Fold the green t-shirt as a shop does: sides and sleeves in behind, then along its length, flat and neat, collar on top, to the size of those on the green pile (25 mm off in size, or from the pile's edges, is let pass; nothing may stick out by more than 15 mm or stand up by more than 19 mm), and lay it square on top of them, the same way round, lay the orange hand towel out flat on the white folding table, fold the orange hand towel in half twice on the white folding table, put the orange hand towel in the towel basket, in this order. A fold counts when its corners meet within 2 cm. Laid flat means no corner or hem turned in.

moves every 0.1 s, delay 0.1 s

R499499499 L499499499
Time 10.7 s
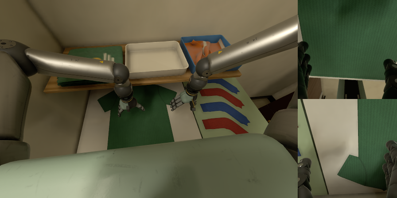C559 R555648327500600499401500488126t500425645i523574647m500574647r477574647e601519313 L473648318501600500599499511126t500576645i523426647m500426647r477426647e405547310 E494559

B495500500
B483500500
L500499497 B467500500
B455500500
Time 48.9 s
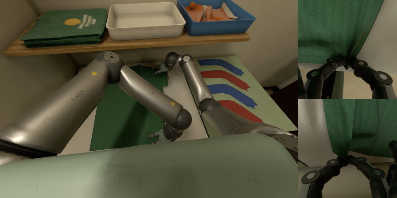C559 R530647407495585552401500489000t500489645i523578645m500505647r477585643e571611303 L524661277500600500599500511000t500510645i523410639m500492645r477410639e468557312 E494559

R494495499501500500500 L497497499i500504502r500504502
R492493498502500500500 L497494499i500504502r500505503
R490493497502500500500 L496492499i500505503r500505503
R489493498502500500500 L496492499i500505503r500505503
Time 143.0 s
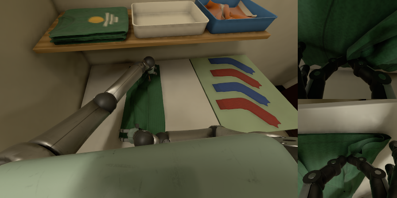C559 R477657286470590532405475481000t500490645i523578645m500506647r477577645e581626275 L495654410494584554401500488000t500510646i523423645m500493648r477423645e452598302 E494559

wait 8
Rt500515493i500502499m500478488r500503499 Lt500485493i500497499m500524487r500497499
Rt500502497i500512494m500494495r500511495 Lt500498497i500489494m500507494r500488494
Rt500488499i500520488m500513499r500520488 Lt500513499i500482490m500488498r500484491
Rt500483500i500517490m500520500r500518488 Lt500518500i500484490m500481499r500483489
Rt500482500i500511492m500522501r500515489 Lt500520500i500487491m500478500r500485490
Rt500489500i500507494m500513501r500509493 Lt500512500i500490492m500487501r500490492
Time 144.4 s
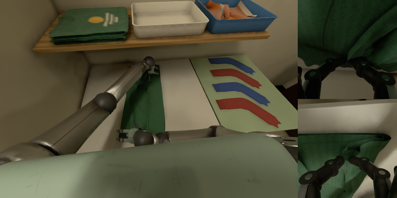C559 R477657286470590532405475481013t500483645i523594636m500514646r477594636e581626275 L495654410494584554401500488013t500517645i523407637m500486646r477409638e452598302 E494559

Rt500495500m500505500 Lt500505500m500495500r500493495
Ri500506494
Ri500504496 Lm500501500
hold
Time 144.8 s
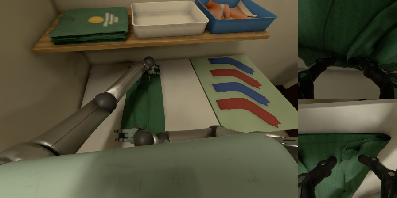C559 R477657286470590532405475481036t500472645i523598634m500527647r477602629e581626275 L496654410494584554401500488036t500528645i523398629m500474647r477397629e452598302 E494559

Ri500504496
Ri500504496
hold
Re500505488
Re500507481
Ri500504496e499507480
Re498506482
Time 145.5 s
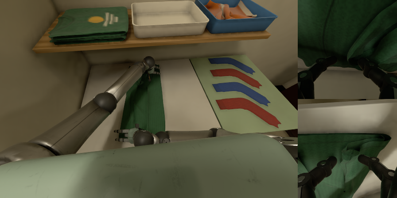C559 R477657286470590532405475481036t500472645i523598634m500527647r477602629e581628272 L496654410494584554401500488036t500528645i523398629m500474647r477397629e452597302 E494559

R500495499 L500491498
R500490499e495505487 L500482497
R499487499i500504497e493505489 L500479496
R499486498e493504492 L499480494
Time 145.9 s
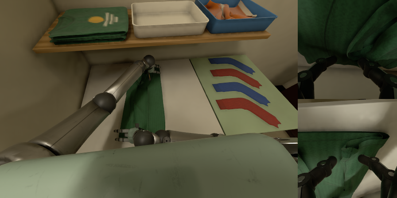C559 R477654286470590532405475481036t500472645i523597634m500527647r477602629e579630265 L496649409494584554401500488036t500528645i523398629m500474647r477397629e450598302 E494559

R500486499e493502495 L499484492
R500487499500500499500i500504496e493502495 L498488491499500500500
R499487500500500498500e487504495 L496490488
R497487500499500496500i500504497e480506495 L493491484498501500500
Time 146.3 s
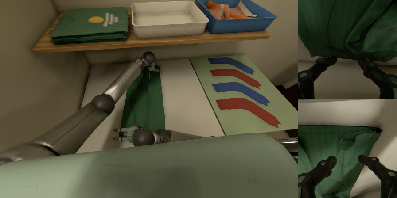C559 R478649286471590532405476481036t500472645i523600632m500527647r477602629e577631263 L495644406494584554401500489036t500528645i523398629m500474647r477397629e449600301 E494559

R496488500498499494500e477505496 L490493481
R496489501498499494500m500499500e476504498 L488493479498500500500
R496491501499500494500i500501499e477503499 L486495477
R496492501499500494500e478502501 L486496477499500500500
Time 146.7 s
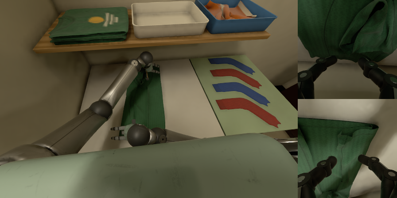C559 R477644286477593530404482481036t500472645i523602629m500527647r477602629e568633262 L492641399494585552401500489036t500528645i523398629m500474647r477397629e445606296 E494559

R495493502499500495500e482500505 L486497477499500500500
R495494502499499496500e485499507 L487498478498500500500
Re491500505 L491499486
R500499499500500499500
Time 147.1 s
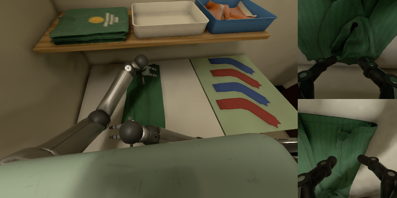C559 R475641287483595528403489480036t500472645i523602629m500526647r477602629e561633263 L486640389495586550401500490036t500528645i523398629m500474647r477397629e442614288 E494559

hold
R500499500
R499499499t500501500m500499500 L500499500t500498500m500501500
R494501498501501500500t500505500m500495500 L492499505t500495500m500505500
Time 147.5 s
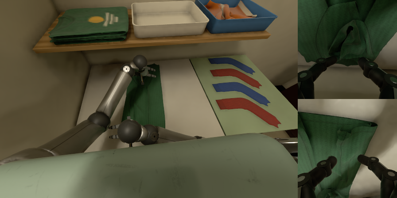C559 R475641288484595528403490480036t500472645i523602629m500526647r477602629e559633264 L485640388495587549401500490036t500528645i523398629m500474647r477397629e442615287 E494559

R489504498501502499500t500508500m500492500 L483500512t500492500m500508500
R487506498501503499500t500511500m500489500 L478502516t500489500m500511500
R486507497501503499500t500512500m500489500 L477503517t500488500m500511500
R487509496502503499500t500508498i500498501m500488496r500498501 L478503517t500492497i500501501m500511496r500502502
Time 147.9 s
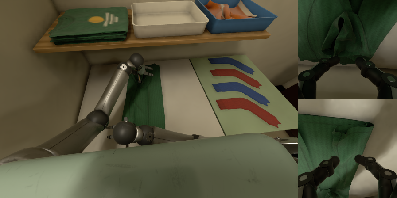C559 R471643287486595529402491483023t500478645i523602629m500519647r477602629e556633266 L479640393495587549401500490023t500522645i523398629m500481647r477397629e440613289 E494559

R488510496502503498500t500501500i500500499m500499500r500500499 L479504517t500499500i500499500m500501500r500501500
R489511496502503498500t500501500i500501499m500499500r500501499 L479507516t500499500m500501500
R491512496502503499500t500505499i500501500m500495499r500501500 L480508515501499500500t500496499i500501500m500505499
R493513497501504500500t500516493i500499502m500477488r500498502 L484510513t500483493i500504503m500524488r500501500
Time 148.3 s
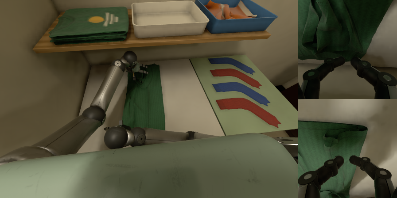C559 R466647286490594533401494487010t500485644i523602629m500512646r477602629e552631270 L469643401495587549401500490010t500515644i523397629m500488646r477400632e437610292 E494559

R495513497500504500500t500501501i500500501m500500501r500500501 L487511511500500500500t500499501i500499499m500500501r500496496
R496513497500504500500t500504499i500499501m500496499r500499501 L490515509499500500500t500498500i500497497m500502500r500495496
R497513497500504500500t500500501i500494505m500502502r500494505 L492519508498500499500t500501501i500500499m500497502r500499499
R499513497500504500500t500498501i500501499m500505502r500501499 L494522506t500502501i500496496m500495502r500496496
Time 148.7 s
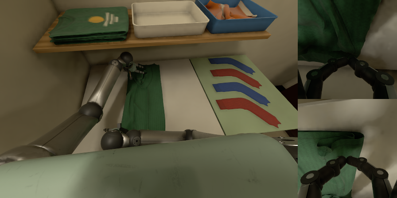C559 R463654285493594534400495494000t500490644i523602630m500505644r477602630e550631272 L463650407494587549401500489000t500511644i523401633m500494644r477402633e435606296 E494559

R500513498500503500500 L496521504499500500500t500502501i500498498r500496496
R502508498500502501500 L500513502499500500500i500493494
R504502499 L506504500
R504499499500500500500 L509500498
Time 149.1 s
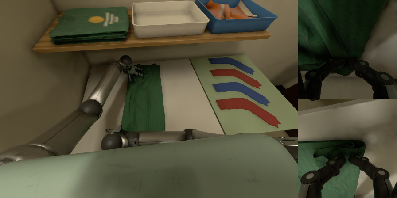C559 R463658284494594534400495498005t500488645i523602630m500510646r477602629e552631272 L462657409495588547401500489005t500512644i523402633m500490646r477402633e436605297 E494559

R504499499 L509499498501500499500r500498498
R504499499 L509499498
R505500499 L509499498
R505500499 L510499499r500498498
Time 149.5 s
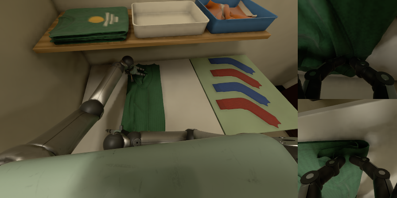C559 R465658284494594534400495498005t500488645i523603629m500511646r477602629e553631272 L466658408496588547401501489005t500512645i523399630m500489646r477403634e437605297 E494559

R505499499 L510499499501500499500r500497497
R505499499 L510498499
R505500499 L510499498
R505500499 L510499498501500499500r500495496
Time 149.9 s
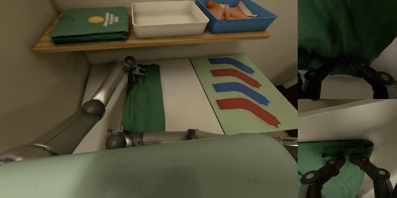C559 R467658284494594534400495498005t500488645i523603629m500511646r477602629e555631272 L470657408497588548401503489005t500512645i523398630m500489646r477405636e439605297 E494559

R505499499 L510499498
R505499500 L510499499
R505500500 L511499499500500499500r500496496
R505500499 L512499499r500496496
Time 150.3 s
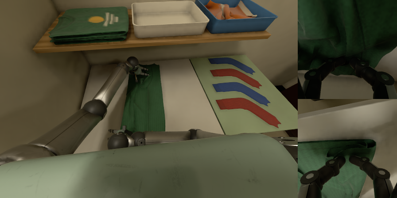C559 R468658284494594534400495498005t500488645i523603629m500511646r477602629e557631272 L473658408497587549401503489005t500512645i523399630m500489646r477401633e440605297 E494559

R506499499 L512499499501500499500
R506499499 L511499498
R506499499 L512499498501500499500
R506500499 L512499499
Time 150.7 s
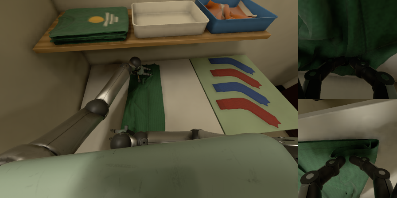C559 R471658284494594534400495498005t500488645i523603629m500511646r477602629e559631272 L478658408499587549401505489005t500512645i523399630m500489646r477401633e442604297 E494559

R506500499 L512499499501500499500
R506500499 L513499498
R505499499 L512499498501500499500
R504499499 L507498499
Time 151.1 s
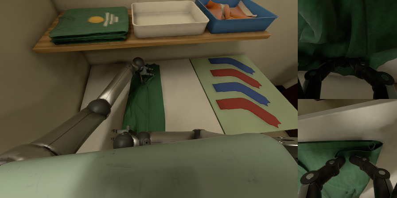C559 R474658284494594534400495498005t500488645i523603629m500511646r477602629e562631272 L484658407500586550401506489005t500512645i523399630m500489646r477401633e445604298 E494559

hold
R500500499
L500499499
hold
R500498499 L499499499
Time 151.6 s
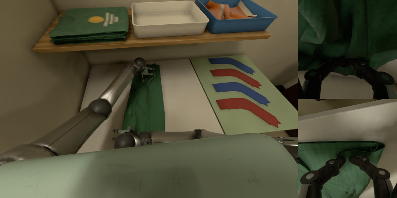C559 R474658284494594534400495498005t500488645i523603629m500511646r477602629e562631272 L486658408500586551401507489005t500512645i523399630m500489646r477401633e445604298 E494559

R498492499e496499502 L495499499
R497486499e493499502 L491499499
R497485499e493500501 L489499499
R499487499 L488499499
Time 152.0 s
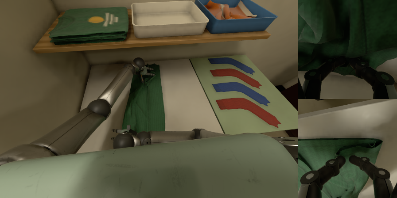C559 R473655284494594534400495498005t500488645i523603629m500511646r477602629e561631273 L484658408501586551401507489006t500512645i523399630m500489646r477401633e444605297 E494559

R501489500500498500500 L489499499
R503490502501496499500 L489498499
R507491503501495499500 L488497498
R510492505501495499500e509499502 L487497498
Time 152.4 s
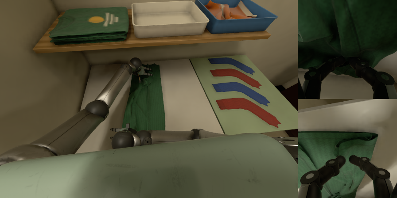C559 R474650285494594535400495494005t500488645i523603629m500511646r477602629e560631273 L478657408501586551401507489006t500512645i523398630m500489646r477401633e440606296 E494559

R512492507501495499500e512498503 L488496498
R514492510501494499500 L488494498
R517492511501494499500 L487493498
R520493512501495499500 L488492498
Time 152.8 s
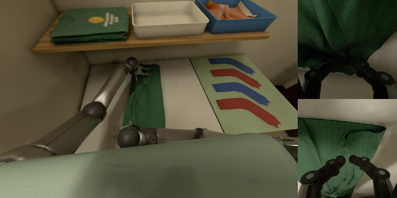C559 R479647288492593535401497487005t500488645i523603629m500511646r477602629e565630273 L473656407500586551401507489006t500512645i523398630m500489646r477401633e438607295 E494559

R520494513501494499500 L489490498500500501500
R520495514501494498500 L490488498499500502500
R520496515502494498500 L491487497499500502500
R519496515502494499500 L491485496500500502500
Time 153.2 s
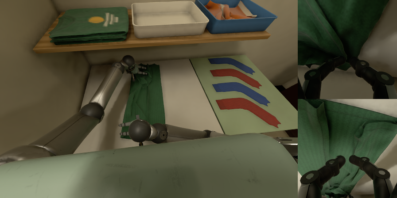C559 R487645294491593535402498478005t500488645i523603629m500511646r477602629e573630270 L468653406499587550401506489006t500512645i523398630m500489646r477401633e436608295 E494559

R517497513 L491485495500500503500
R515498513501499500500 L491485495500500503500
R514499514 L491487495
R515499514502500500500 L491491494499500502500
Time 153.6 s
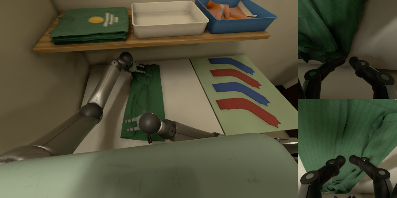C559 R495643301489593536404500472005t500488645i523603629m500511646r477602629e582629266 L464646405496586550401502489006t500512645i523398630m500489646r477401633e434608294 E494559

R514498514 L491493494
R514498514502500500500 L491495493
R513499514 L491496492
R512499514 L491496491
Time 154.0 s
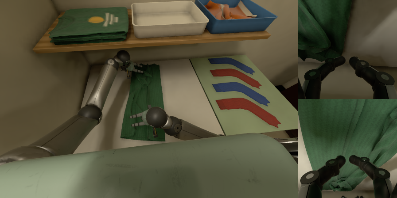C559 R501643307489592538404500472005t500488645i523603629m500511646r477602629e585629264 L460643403495587549401500489006t500512645i523398630m500489646r477401633e433610292 E494559

R512499513501500500500 L491496490
R511499513502500501500e507499497 L491497489
R511499513e505499497 L492497489
R511498514e502500495 L492497489
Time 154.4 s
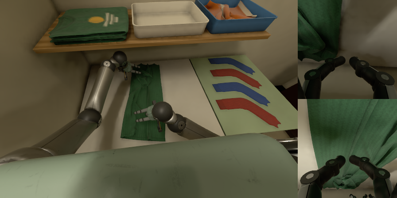C559 R507643314488591539404500472005t500488645i523603629m500511646r477602629e589628261 L456642398495587549401500489006t500512645i523398630m500489646r477401633e432614288 E494559

R510499513501500500500e500501493 L492497489
R509500512502500500500e499502494 L492498488
R508499512e498502495 L493498489
R508499512e496502495 L493499489
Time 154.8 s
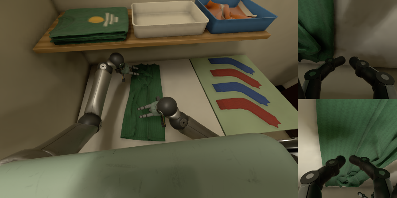C559 R511643320488591540404500472005t500488645i523603629m500511646r477602629e589629259 L453641394495587550401500489006t500512645i523398630m500489646r477401633e432616285 E494559

R508500512501501500500e496502494 L493499489
R508500511e496502495 L493499489
R504499506501500500500e497502498 L497499493
R501499501 L499499497
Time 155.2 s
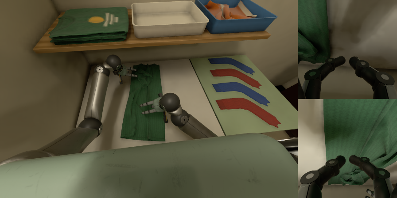C559 R514643326488590542404500472005t500488645i523603629m500511646r477602629e587630256 L450641389495587549401500489006t500512645i523398630m500489646r477401633e433619281 E494559

R500499499
hold
R500499501
R498498508
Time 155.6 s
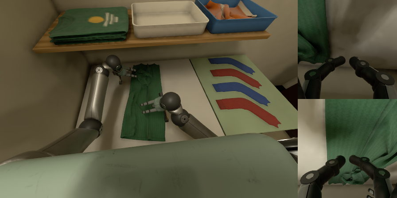C559 R514642326488590542404500472005t500488645i523603629m500511646r477602629e587630256 L450641389495587549401500489006t500512645i523398630m500489646r477401633e433619281 E494559

R495497516500501500500
R494497520
R494497522501501500500
R494497523501501500500
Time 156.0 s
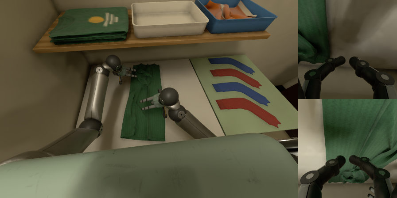C559 R513642333488590542404500473005t500488645i523603629m500511646r477602629e580631260 L450641389495587549401500489006t500512645i523398630m500489646r477401633e433619281 E494559

R494496525501502500500
R494497525
R493497527501501500500
R493496528501502500500
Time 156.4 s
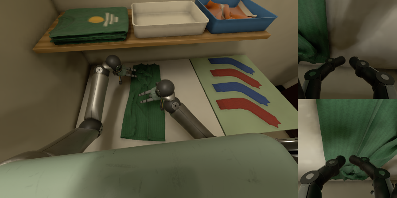C559 R510641343489590543403500475005t500488645i523603629m500511646r477602629e574632265 L450641389495587549401500489006t500512645i523398630m500489646r477401633e433619281 E494559

R493496528
R493496528501501501500
R493496528502501501500
R494496526502502500500
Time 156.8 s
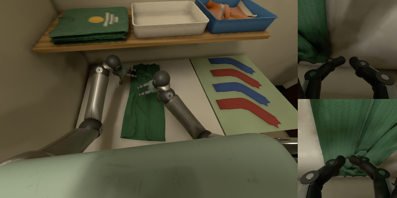C559 R507639357489589544403500477005t500488645i523603629m500511646r477602629e563630273 L450641389495587549401500489006t500512645i523398630m500489646r477401633e433619281 E494559

R494496524
R495496523501501500500
R494496522
R495497520501501500500
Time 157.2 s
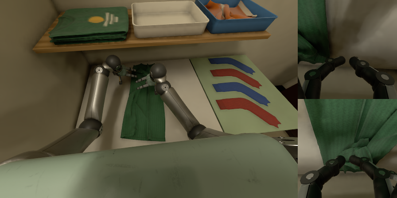C559 R505638367491589545402500479005t500488645i523603629m500511646r477602629e558629278 L450641389495587549401500489006t500512645i523398630m500489646r477401633e433619281 E494559

R496497517
R498498510
R499499502
hold
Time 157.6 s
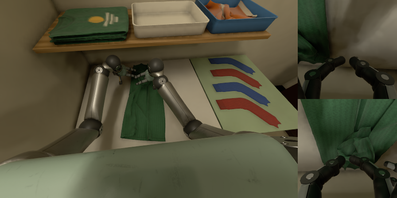C559 R503638375491588546402500480005t500488645i523603629m500511646r477602629e554626283 L450641389495587549401500489006t500512645i523398630m500489646r477401633e433619281 E494559

hold
hold
R501500500500501501500
R506502505500501502500 L504499501500500499500
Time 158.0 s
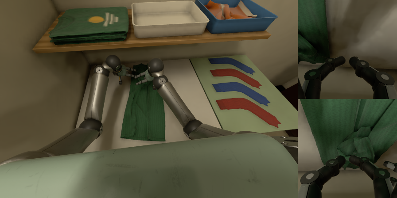C559 R503638375491588546402500481005t500488645i523603629m500511646r477602629e554626282 L450641389495587549401500489006t500512645i523398630m500489646r477401633e433619281 E494559

R511504509499502503500 L508499504500500497500
R514506511499502504500 L509500505499500497500
R514506513499502505500 L509501505499500497500
R513506514499503505500 L509501505500500497500
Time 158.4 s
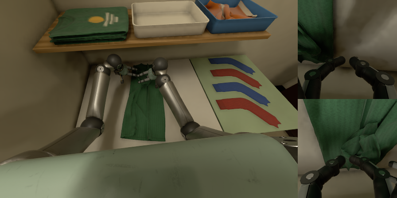C559 R508640380487588545402494483005t500488645i523603629m500511646r477602629e549627280 L453642391498588548401504489006t500512645i523398630m500489646r477401633e435618283 E494559

R512506514499503505500 L509501504500501496500
R512506515499503505500 L510502504499501496500
R512506517500503505500 L510503505499500496500
R510506519500502504500 L509503505499500496500
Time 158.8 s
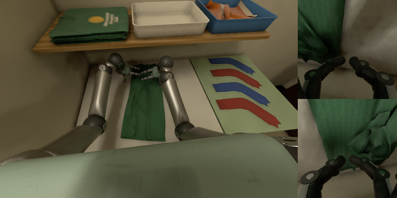C559 R513643386482588544402487487005t500488645i523603629m500511646r477602629e543627280 L457643393503588547401509490006t500512645i523398630m500489646r477401633e438617284 E494559

R509506520499502504500 L509504504499500496500
R507505521 L509504504499500496500
R506504524 L508505503499500496500
R506503526 L508505502500500497500
